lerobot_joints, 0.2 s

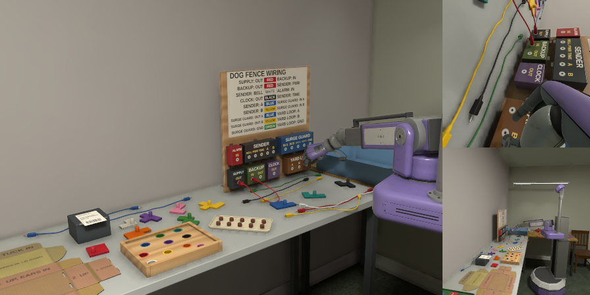R joints 42 78 146 56 -52 -140, 679 -403 89, 59 -44 -67, 58 82 -3, 9, tips 16 28 122, 15 68 123, 6 36 86, -9 32 78, -18 32 70. Torso joints 686. Base. Camera -271 1321 626, 64 -73 -22, -75 -66 -3
{"j1.pos": 42.1, "j2.pos": 78.2, "j3.pos": 145.7, "j4.pos": 56.2, "j5.pos": -51.7, "j6.pos": -140.3, "grip.pos": 9, "thumb_x.pos": 15.5, "thumb_y.pos": 28.3, "thumb_z.pos": 121.6, "index_x.pos": 15.1, "index_y.pos": 67.6, "index_z.pos": 122.9, "middle_x.pos": 6.1, "middle_y.pos": 36.2, "middle_z.pos": 86.4, "ring_x.pos": -8.6, "ring_y.pos": 31.6, "ring_z.pos": 78.1, "little_x.pos": -17.9, "little_y.pos": 32.3, "little_z.pos": 69.9, "t1.pos": 686.3, "forward.pos": 0.0, "left.pos": 0.0, "turn_left.pos": 0.0}

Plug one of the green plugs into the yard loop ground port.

{"j1.pos": 41.9, "j2.pos": 78.2, "j3.pos": 143.2, "j4.pos": 55.6, "j5.pos": -49.9, "j6.pos": -138.8, "grip.pos": 9, "thumb_x.pos": 15.3, "thumb_y.pos": 28.1, "thumb_z.pos": 121.7, "index_x.pos": 15.2, "index_y.pos": 67.8, "index_z.pos": 123.1, "middle_x.pos": 6.1, "middle_y.pos": 36.1, "middle_z.pos": 86.6, "ring_x.pos": -8.6, "ring_y.pos": 31.4, "ring_z.pos": 77.4, "little_x.pos": -17.7, "little_y.pos": 32.6, "little_z.pos": 70.7, "t1.pos": 686.3, "forward.pos": 0.0, "left.pos": 0.0, "turn_left.pos": 0.0}
